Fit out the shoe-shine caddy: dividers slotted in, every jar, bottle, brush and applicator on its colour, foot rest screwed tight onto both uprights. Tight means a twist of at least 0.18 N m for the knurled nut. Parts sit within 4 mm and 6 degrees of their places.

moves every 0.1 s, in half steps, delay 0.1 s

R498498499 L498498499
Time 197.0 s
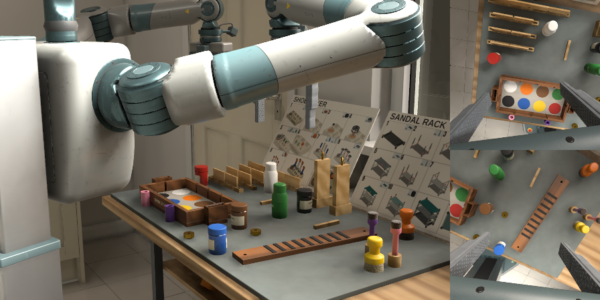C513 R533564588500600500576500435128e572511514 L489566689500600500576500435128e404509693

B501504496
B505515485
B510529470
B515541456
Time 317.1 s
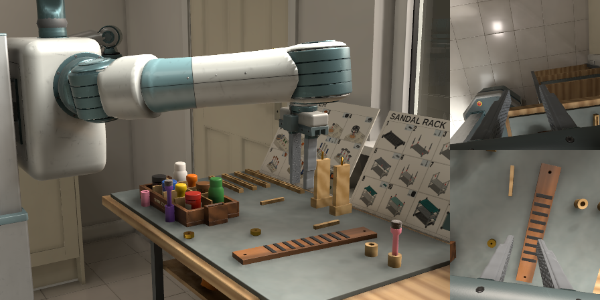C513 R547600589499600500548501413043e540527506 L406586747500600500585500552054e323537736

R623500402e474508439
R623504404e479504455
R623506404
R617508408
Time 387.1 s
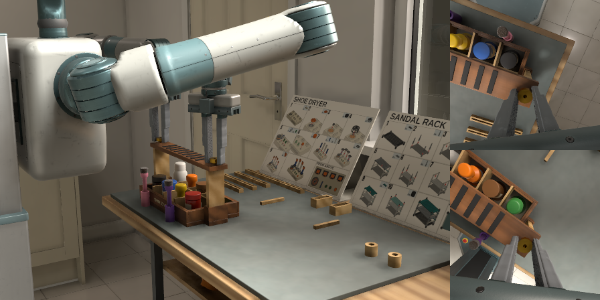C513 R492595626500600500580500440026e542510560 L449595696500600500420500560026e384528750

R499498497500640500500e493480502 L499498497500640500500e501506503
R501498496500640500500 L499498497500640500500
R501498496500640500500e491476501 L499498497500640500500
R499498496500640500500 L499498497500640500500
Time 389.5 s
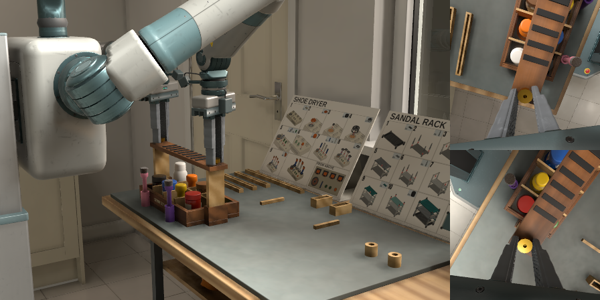C513 R492595626500600500555500583026e528480565 L450595696500600500445500416026e386534750

hold
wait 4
R499498496500454500510 L499496497500454500510
R499498496500406500500 L499496497500406500500
R499498496500372500500e524540491 L499496497500370500500e500494500
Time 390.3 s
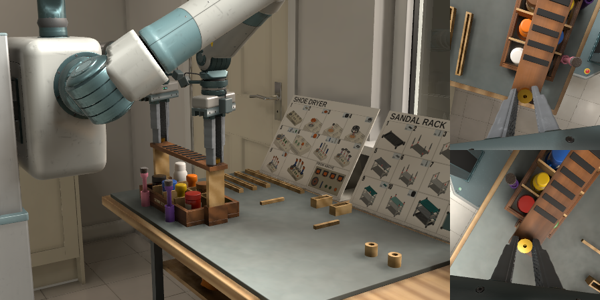C513 R492595626500600500550500587033e528481564 L450595696500600500450500414036e386534750

R499500497500364500500 L499498497500362500500
R499500497501362498500 L499498497500362500500
R499500497500362500500e521538494 L499498497500362500500e500494500
R499498497500360500500 L499498497500362500500
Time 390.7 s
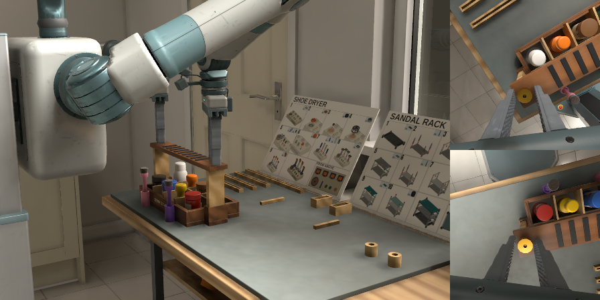C513 R492595626500600500473500596036e532487563 L449595696500600500527500404036e385533750

R499498497500360500500 L499498497502360501500
R499498497502360501500e517534493 L499498497500360500500e500494500
R499498497502362501500 L499498497500360500500
R499498497500362500500 L499496497500362500500
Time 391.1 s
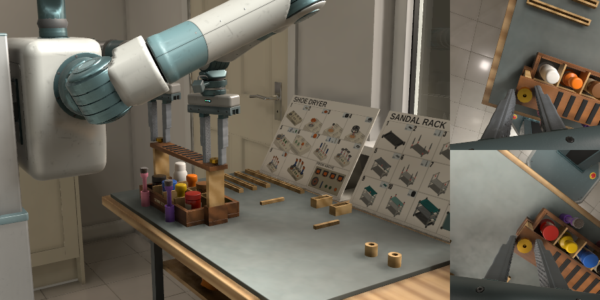C513 R492595626500600500410500543036e536493562 L449595696499600500590501457036e385532750

R499498497500362500500e515534494 L499498497500362500500e501494503
R501500498500362500500 L501498498500362500500
R501500498500362500500e511528497 L501498496500360500500
R499500497500360500500 L499498496500360500500
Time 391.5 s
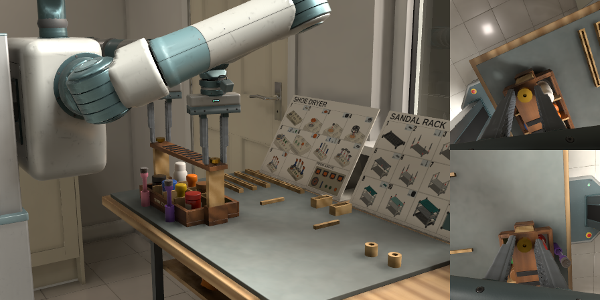C513 R492595626500600500408500462036e538499561 L449595696500600500592501538036e385531750

R499498497500360500500 L499498497500360500500e501490498
R499498497500360500500e512530496 L499498497500362500500
R499498497500362500500 L499496497500362500500
R499500497500362500500e509524497 L499496497500362500500
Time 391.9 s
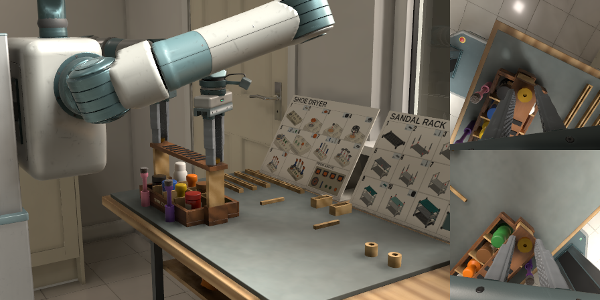C513 R492595626500600500468500405036e540503560 L450595696500600499532501595036e384529750

R499500497500362500500 L499498497502360501500
R499498497500360500500e508522496 L499498497502360501500
R499498497500360500500 L499498497500360500500
R499498496500360500500e507522498 L501498498500362500500e499492497
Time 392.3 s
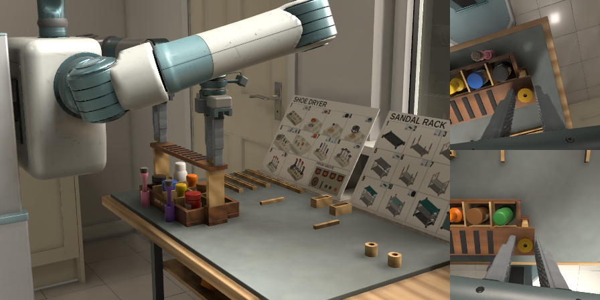C513 R492595626500600500549500413036e541508560 L449595696500600500450500587036e384529750

R499500497500362500500 L499498497500362500500
R499498497500362500500 L499498497502362501500
R499500497500370500500e506522500 L499498496500368500500
R501498498500408500500 L501498498500408500500
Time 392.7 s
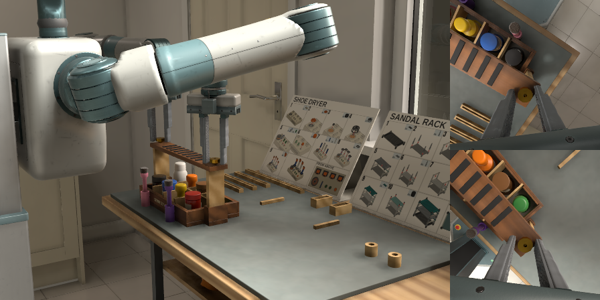C513 R492595626500600500598500479036e543512559 L449595696500600500402500521036e384528750

R501498498500452500500 L501498498500452500500
L499498497
hold
hold
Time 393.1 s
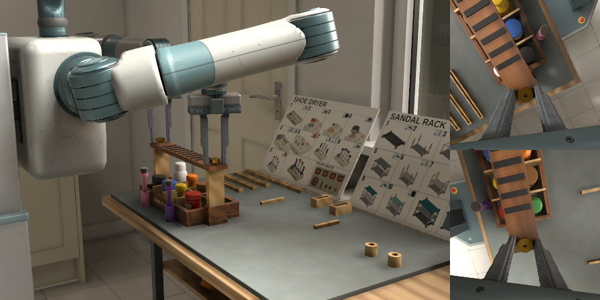C513 R492595626500600500598500520036e543513559 L450595696500600500402500480036e384527750

R499500497500500500480 L499498497500502500480
hold
hold
hold
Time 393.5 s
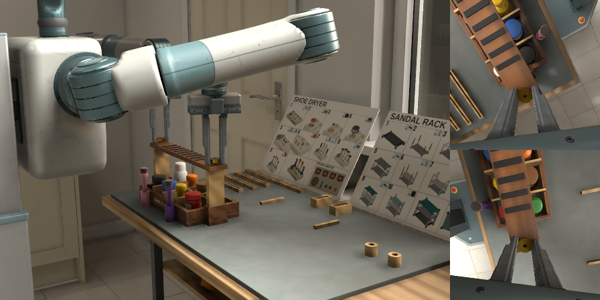C513 R492595626500600500598500520026e543513559 L450595696500600500402500480026e384527750

R499498496500508500500 L499498497500506500500
R499498496500548500500 L499498497500546500500
R499498497500592500500e496486499 L499498497500592500500e503502499
R499500497500626500500 L499498497500624500500
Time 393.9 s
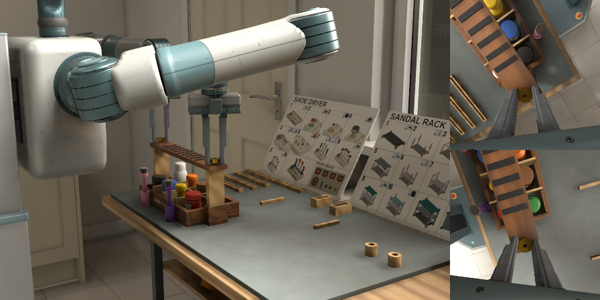C513 R492595626500600500600500505026e543513559 L449595696500600500400500495026e384527750

R499498497500636500500 L499498497500636500500
R499498497501640498500e495480503 L499498497500638500500e504506501
R499500497500640500500 L499498497500640500500
R499500497500640500500e492474504 L499498497501640498500
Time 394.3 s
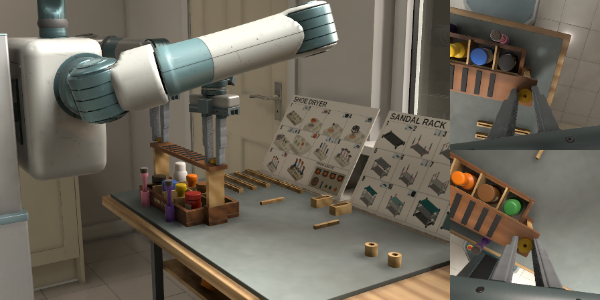C513 R492595626500600500572500430026e542510559 L449595696500600499428501569026e384529750

R499500497500638500500 L499498497501640498500
R499500497500638500500 L499498497501638498500e505504497
R499500497500640500500e490476505 L499498497500638500500
R499500496500640500500 L501498498500640500500
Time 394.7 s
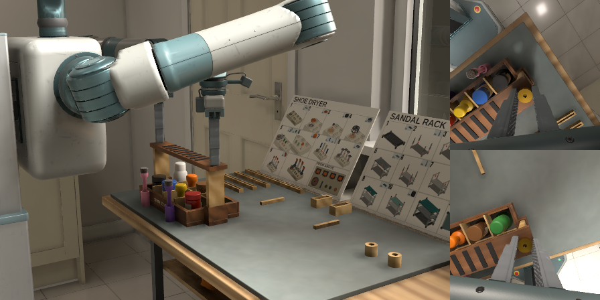C513 R492595626500600500496500400026e541506560 L449595696500600499504501600026e384530750

R499500496500640500500 L501498498500640500500
R499500496500640500500e490476505 L501498498500640500500
R499500496500640500500 L499498497501638498500
R499500497500638500500 L499498497501638498500e503502499
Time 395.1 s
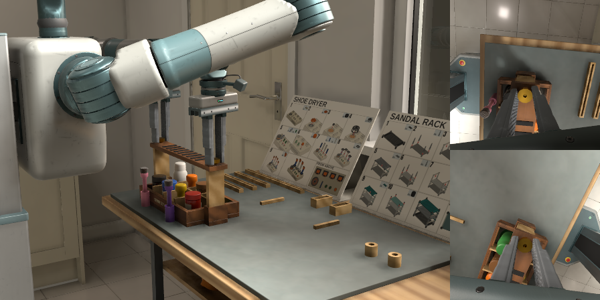C513 R492595626500600500422500437026e539501560 L449595696499600499578501563026e385531750

R499500497500638500500e487474506 L499498497501640498500
R499500497500640500500 L501498496500640500500
R499500496499640502500e485472506 L501498496500640500500
R499500496499640502500 L501498496500640500500
